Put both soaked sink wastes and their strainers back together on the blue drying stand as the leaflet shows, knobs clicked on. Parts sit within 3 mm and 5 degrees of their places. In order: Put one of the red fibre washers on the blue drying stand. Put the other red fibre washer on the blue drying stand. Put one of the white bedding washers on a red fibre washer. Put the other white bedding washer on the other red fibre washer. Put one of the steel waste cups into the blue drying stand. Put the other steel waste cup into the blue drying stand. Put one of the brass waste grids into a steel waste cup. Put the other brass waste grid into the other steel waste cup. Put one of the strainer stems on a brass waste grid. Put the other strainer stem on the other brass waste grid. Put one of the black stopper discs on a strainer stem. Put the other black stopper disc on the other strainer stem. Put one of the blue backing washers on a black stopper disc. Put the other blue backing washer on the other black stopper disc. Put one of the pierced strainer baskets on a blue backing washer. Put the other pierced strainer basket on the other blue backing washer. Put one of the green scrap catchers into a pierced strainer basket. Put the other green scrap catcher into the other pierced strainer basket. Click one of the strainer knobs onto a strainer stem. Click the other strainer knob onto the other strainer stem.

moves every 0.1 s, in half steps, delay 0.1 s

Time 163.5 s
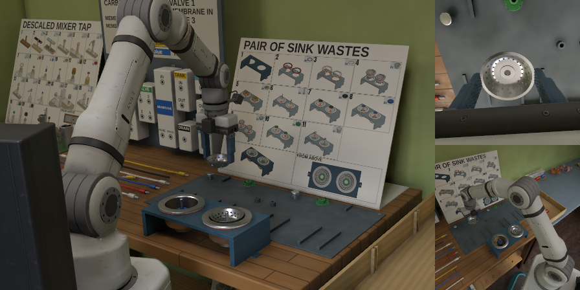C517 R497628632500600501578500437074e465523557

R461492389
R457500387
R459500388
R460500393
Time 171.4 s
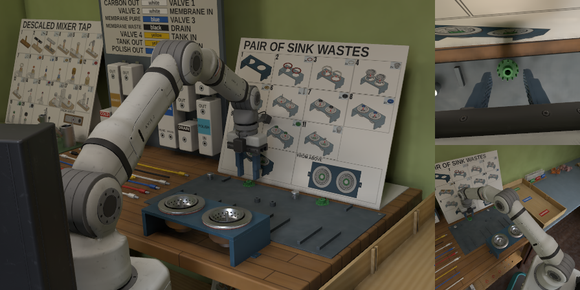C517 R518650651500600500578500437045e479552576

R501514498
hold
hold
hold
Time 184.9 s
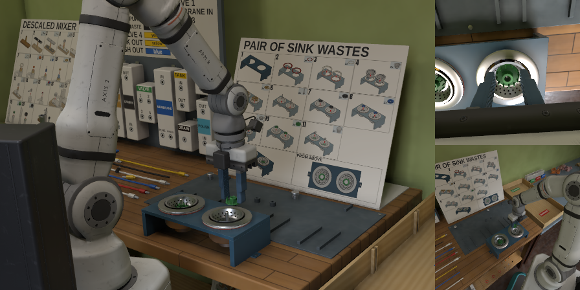C517 R506629561500600500578500437035e458503516

hold
hold
hold
hold
R498502496
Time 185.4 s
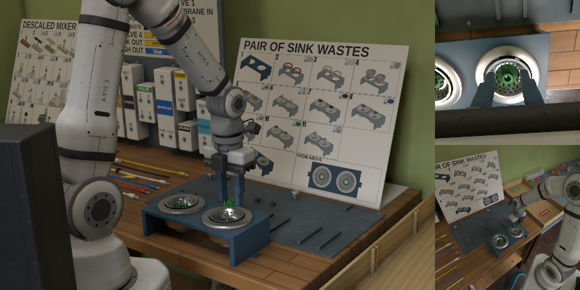C517 R505630560500600500578500437035e458503516

R495502493
R493502492
R493502492
R493504492
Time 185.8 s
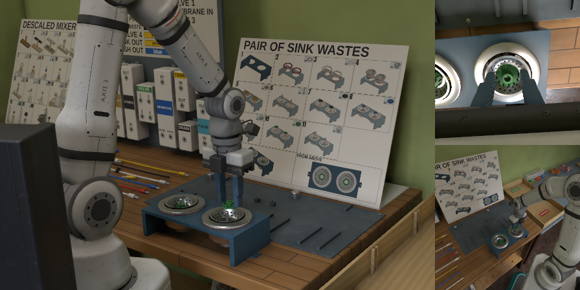C517 R504631558500600500578500437035e458503515

R493502492
R493502492
R493502492
R496506495
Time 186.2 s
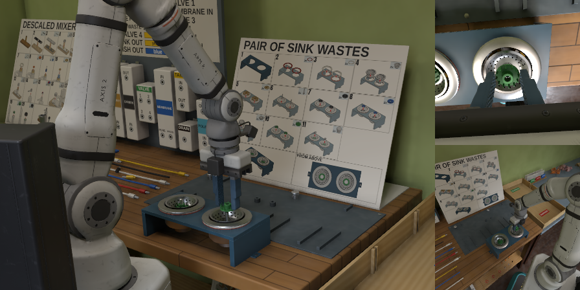C517 R502631557500600500578500437035e457503515

R498508499
R500510500
R500510500
R498510499
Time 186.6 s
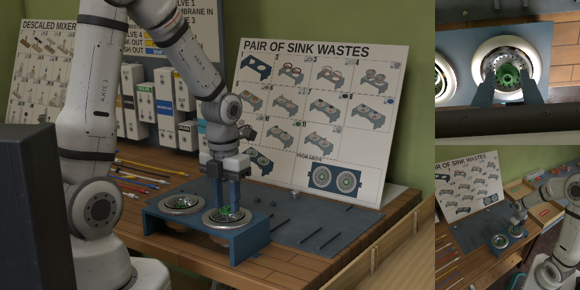C517 R502633556500600500578500437035e458503516

R500512500
R500512500
R500510500
hold
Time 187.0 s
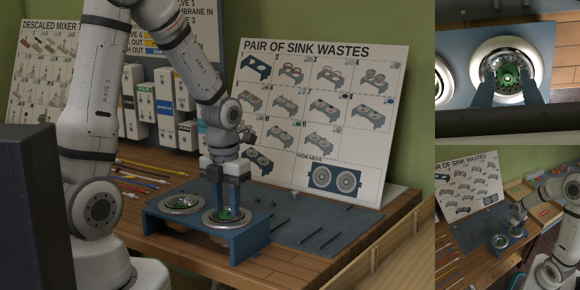C517 R502636556500600500578500437035e460504517

R500500500500500500510
R500500500500500500505
hold
R500500500
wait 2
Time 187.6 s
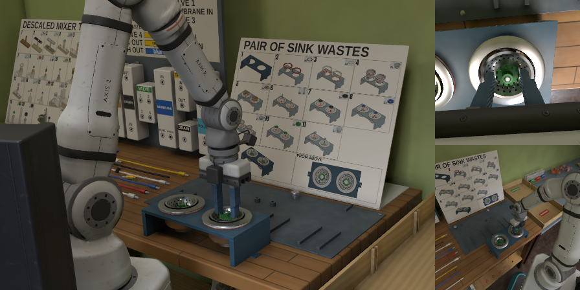C517 R502636556500600500578500437036e460504517

hold
hold
R500486500
R502474501
R509462512
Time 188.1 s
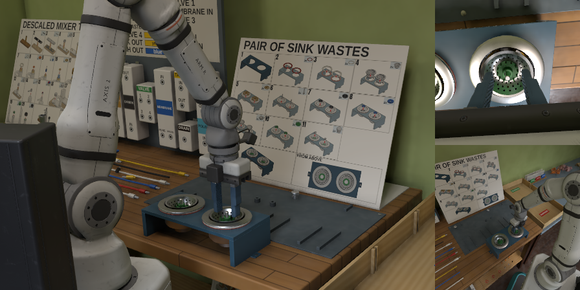C517 R502633557500600500578500437040e458503516

R519460527500500500494
R536472553
R550488573500500500493
R562500587
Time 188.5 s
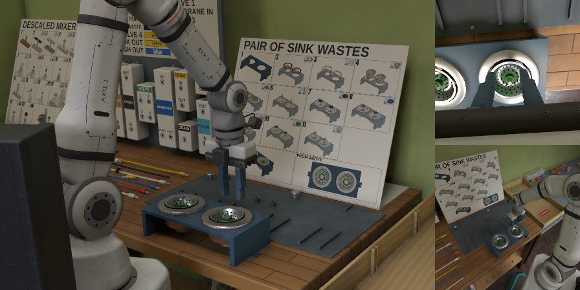C517 R507627564500600500578500437032e458503516

R566502594
R566500594
R566500594
R566500594500500500500
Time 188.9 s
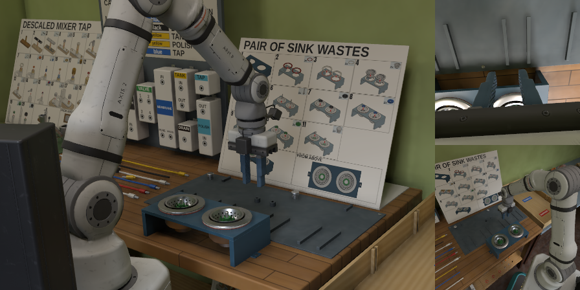C517 R522628585500600500578500437032e472512532

R566500594
R566500594
R566500594
R566504594
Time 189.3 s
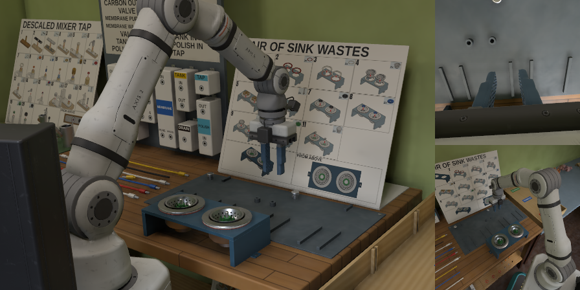C517 R535628605499600499578500437032e482523545

R563512590
R554534578
R542552559
R525560536
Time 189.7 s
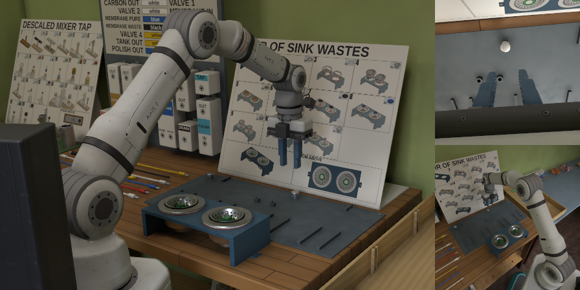C517 R546634621499600499578500437032e491538557

R513554517
R504540505
R502524501
R500512500
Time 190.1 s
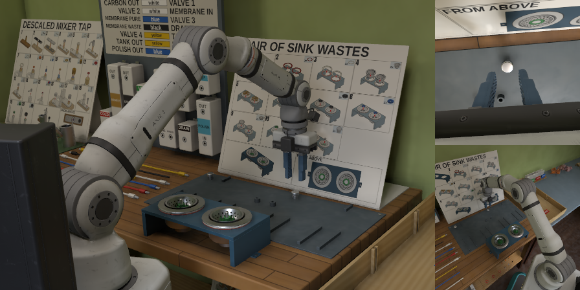C517 R548643623500600500578500437032e493543560

hold
hold
hold
R498506499
R498514499
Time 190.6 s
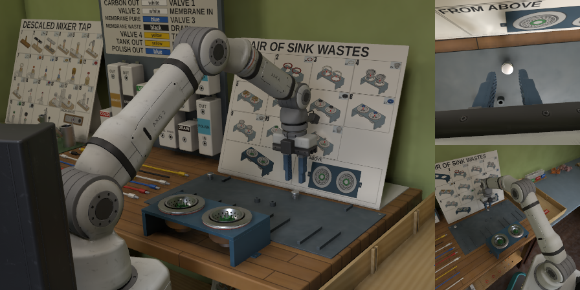C517 R548643623500600500578500437032e493543560

R501526498
R501534498
R499536497
R498532499
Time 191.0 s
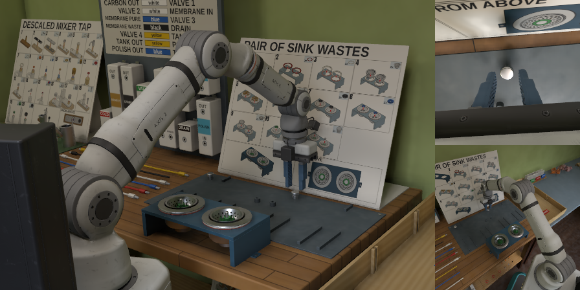C517 R548650623500600500578500437032e495546561

R498522499
R500512500
R500506500
hold
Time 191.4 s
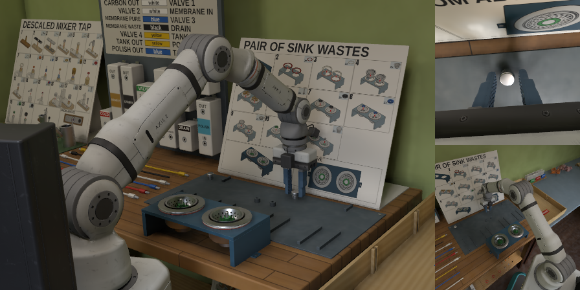C517 R548653623500600500578500437032e495547562

hold
R500498500500500500480
hold
hold
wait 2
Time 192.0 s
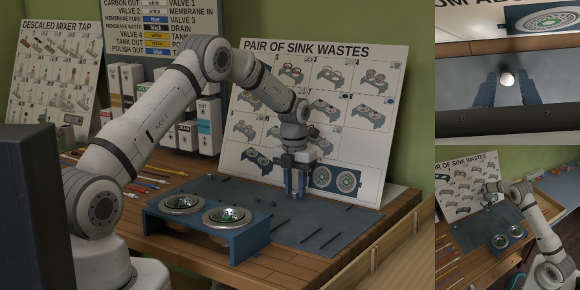C517 R548653623500600500578500437031e495548562

hold
hold
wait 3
R500488500
R500472500
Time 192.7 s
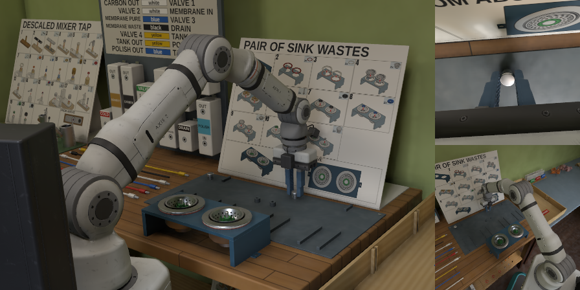C517 R548653623500600500578500437020e495548562

R499442497
R497418494
R487406483
R477410468
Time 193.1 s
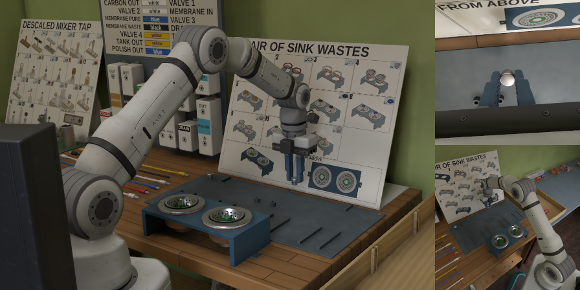C517 R548640622500600500578500437020e493542560

R462430446
R450452427
R439476414
R436490407
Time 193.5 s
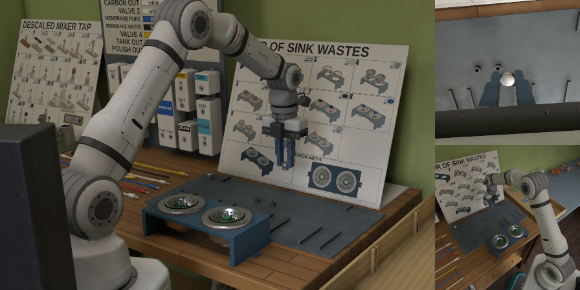C517 R538627608500600500578500437020e483524547

R434498406
R434500406
R434500406
R434500406
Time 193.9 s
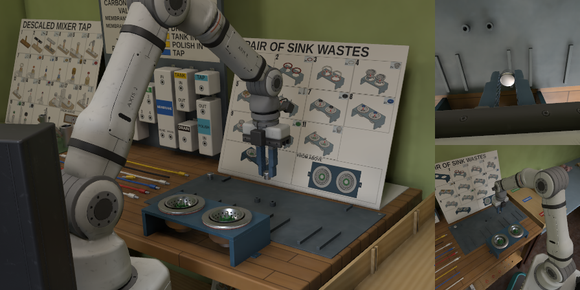C517 R525627589500600500578500437020e473513534

R434498406
R436500407
R440500412
R444500421
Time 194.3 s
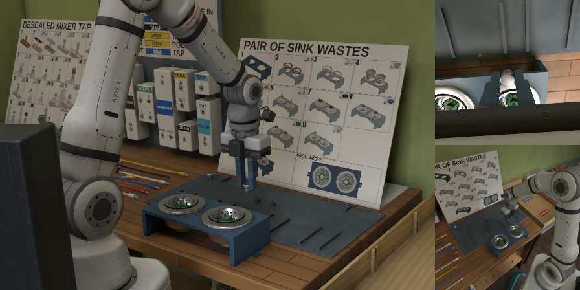C517 R512627570500600500578500437020e463506521

R454502436
R465506449
R480510467
R489512482
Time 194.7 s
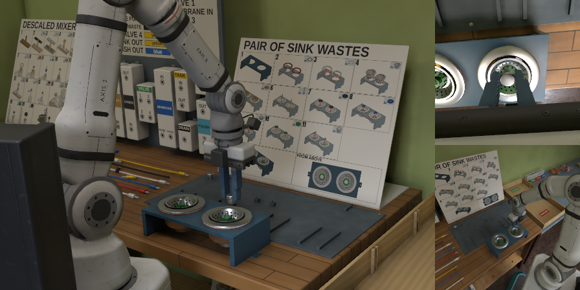C517 R504628559500600500578500437020e457503515

hold
R498502499
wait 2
R498500499
R498502496
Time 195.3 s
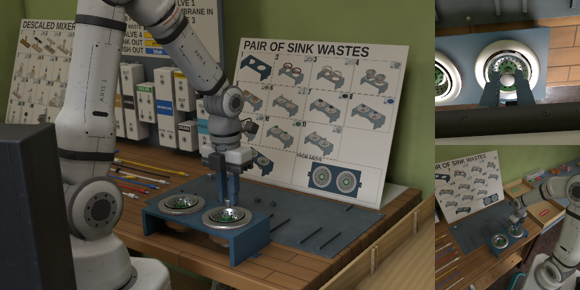C517 R504629558500600500578500437020e457503515

R495502493
R495502493
R494502494
R496504495
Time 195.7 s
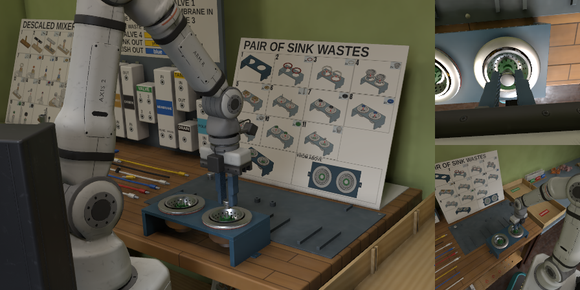C517 R503630557500600500578500437020e456503514

R496504495
R498506496
R498508499
R500510500
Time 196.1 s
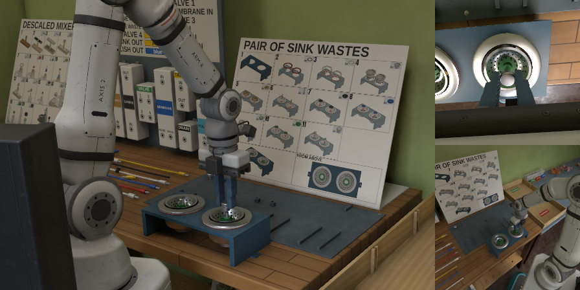C517 R502631556500600500578500437020e457503514

R500510500
R500508500
R500506500
hold
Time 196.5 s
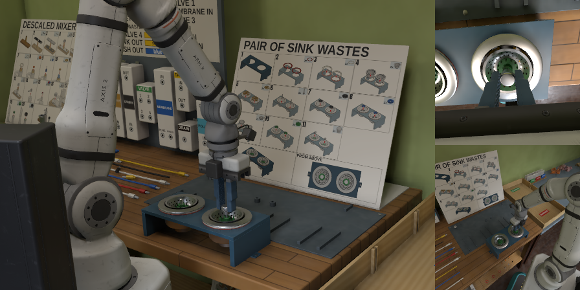C517 R502633556500600500578500437020e458503515

hold
hold
R500506500
R500512500
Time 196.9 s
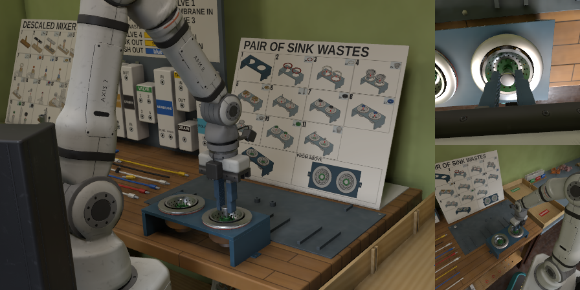C517 R502633556500600500578500437020e458503516

R500516500
R500518500
R500512500
R498500499
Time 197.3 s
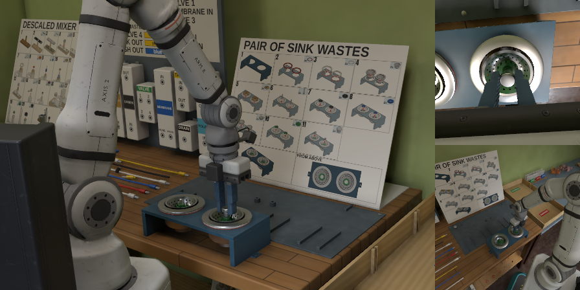C517 R502634556500600500578500437020e459504516

R498492499
R500486500
R500488500
R500494500
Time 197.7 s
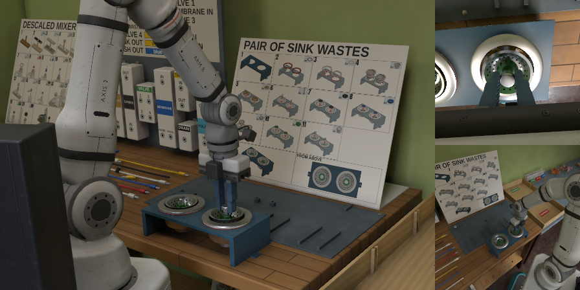C517 R502633556500600500578500437020e458503516

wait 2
R500502500
R502506501
R502508501
R500506500500500500512
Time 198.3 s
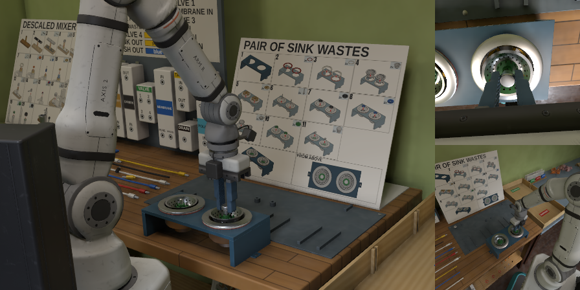C517 R502633556500600500578500437020e458503516

R498504499
hold
hold
hold
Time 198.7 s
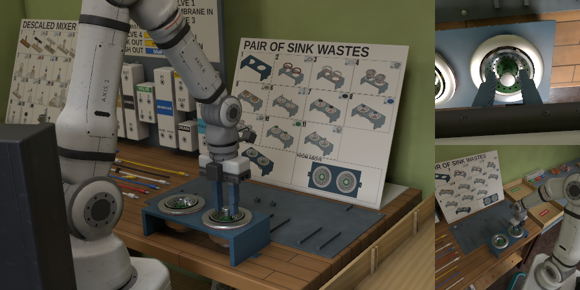C517 R502634556500600500578500437032e459503516

hold
R501486498
R502474501
R498458511
R496456527
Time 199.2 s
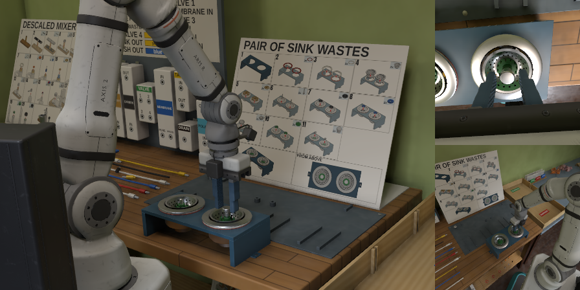C517 R502631557500600500578500437032e456503514

R495468557
R493486584
R491498603
R488500611
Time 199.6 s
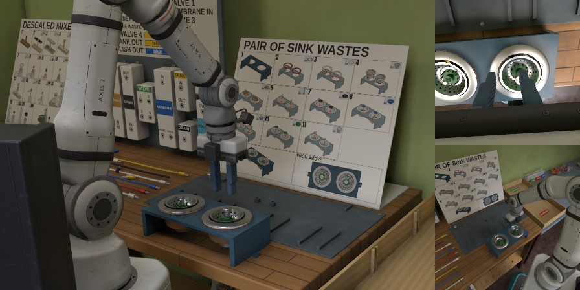C517 R501625569500600500578500437032e457504519

R487500613
R488500616
R488500616
R488500616
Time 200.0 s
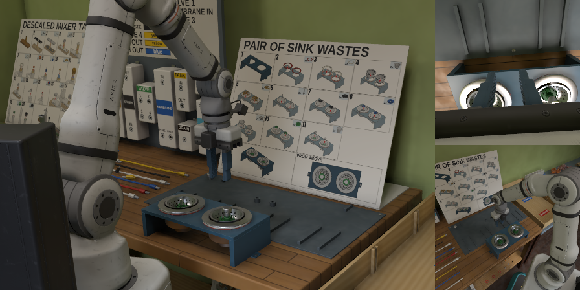C517 R498625593500600499578499437032e460509533

R489500614
R489500614
R489500614
R489500614
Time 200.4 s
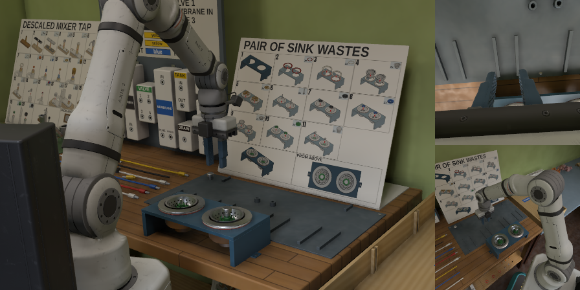C517 R496625616500600499578499437032e462516548

R489500614
R487500613
R487500613503502499500
R489502614
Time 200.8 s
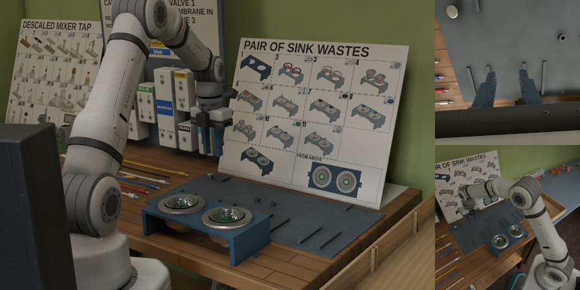C517 R493625639500600499578499437032e463528563

R488510611
R491522603
R491544583
R495562557
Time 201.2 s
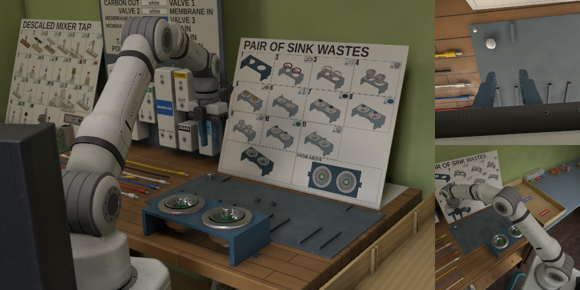C517 R491627659500600500577499437032e464540575

R498566531
R499556513
R500540504
R500526500
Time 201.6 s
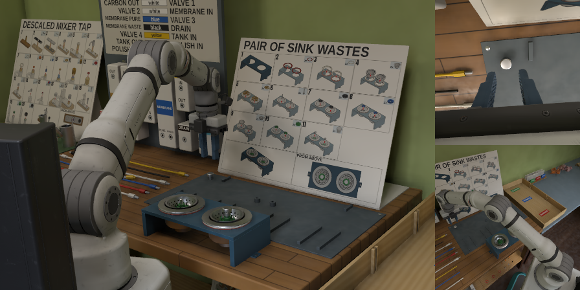C517 R490640667500600500577500437032e465552582

hold
hold
hold
hold
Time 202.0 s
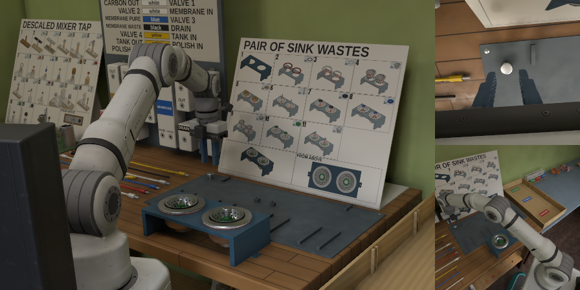C517 R490643667500600500577500437032e465553583

R500506500
R500514500
R498528499
R498536499
R499536502
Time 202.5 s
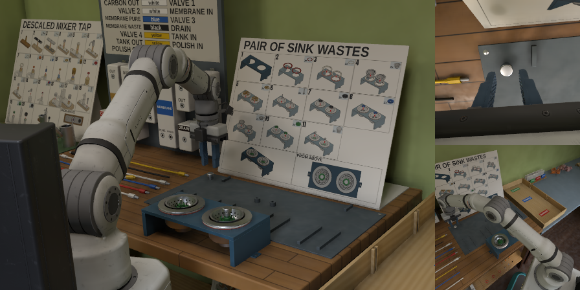C517 R490647667500600500577500437032e465555584

R499530502
R500522500
R500512500
R500504500
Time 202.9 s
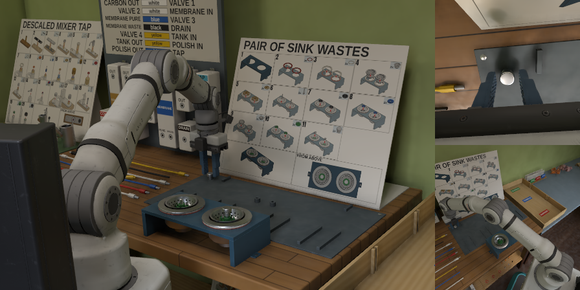C517 R490653667500600500577500437032e465558585

hold
R501500498500500500479
hold
hold
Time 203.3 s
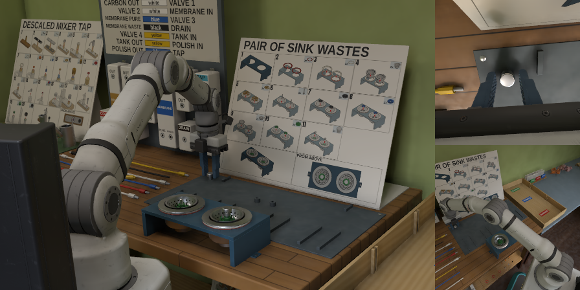C517 R490653667500600500577500437032e465558585

hold
hold
hold
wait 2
R500486500
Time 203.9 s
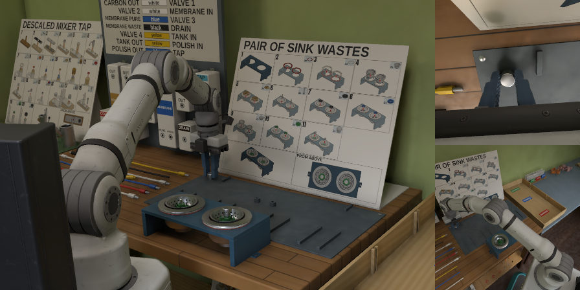C517 R490653667500600500577500437020e465558585

R498470499
R498444499
R499424495
R497410482
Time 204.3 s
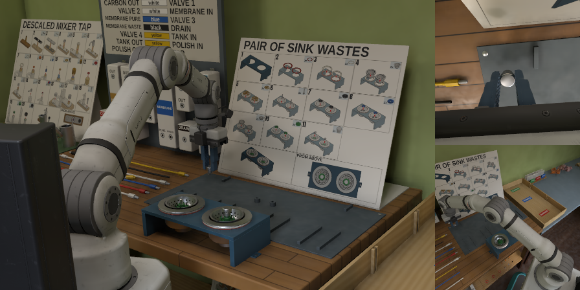C517 R490643667500600500577500437020e465553583

R494410462
R491428437
R487450416
R484474400
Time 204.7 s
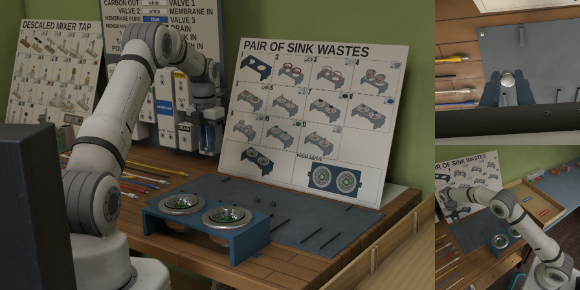C517 R489630658501600501577500437020e463541576

R482490392
R482498388
R482500388
R482498388497500501500
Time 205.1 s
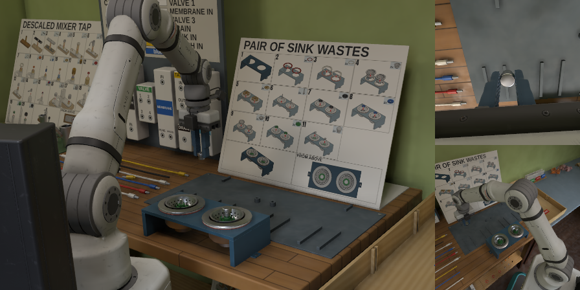C517 R485627636501600501577500437020e460524561

R482498388
R481498389
R482500388
R484500389
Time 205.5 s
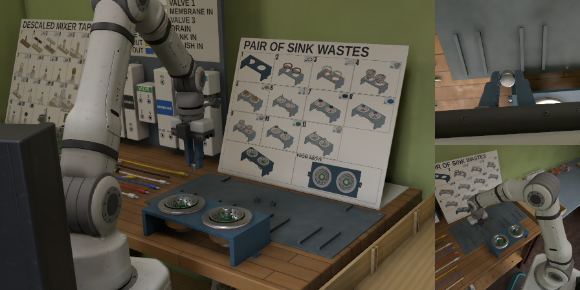C517 R482627613500600500577500437020e456513545

R483500390
R483500398
R484500408
R488502426
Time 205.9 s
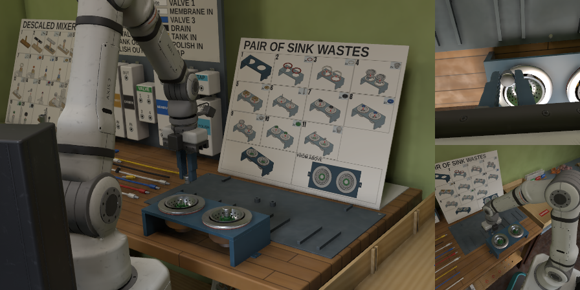C517 R478628589500600500577500437020e451505527

R492506442
R496510463
R498510480
R497508494
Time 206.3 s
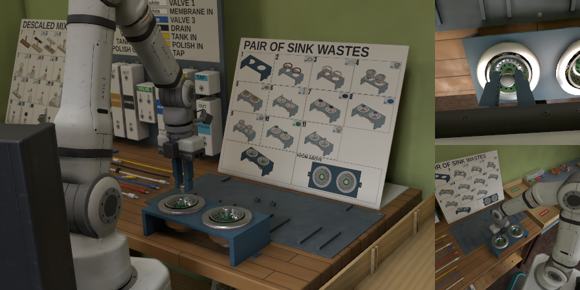C517 R477629581500600500577500437020e450503522

hold
R500500500
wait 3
R498500499
R496502495
